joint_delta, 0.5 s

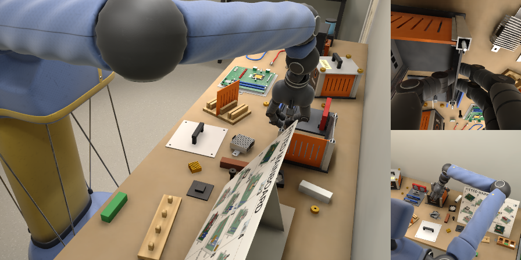R joints 99 20 -104 93 -57 17 -14, 781 125 103, -7 39 -92, -100 -5 5, 0, tips 0 -11 176, 15 10 177, -15 9 178. Torso joints 648. Base. Camera 837 -772 662, -30 76 -57, 93 37 1

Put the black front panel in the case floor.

R499499499499500500500505t500496500i500504500m500504500
